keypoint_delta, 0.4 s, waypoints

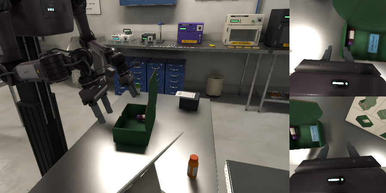R -145 332 562, 30 95 -6, -19 0 -98, 60. L -61 415 931, 42 90 -11, -16 -5 -99, 38. Base. Camera 544, -1 42 91, 100 1 0

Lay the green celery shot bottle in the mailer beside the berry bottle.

R499499501500501500500501500 L492487613511491488511495497 B500500500
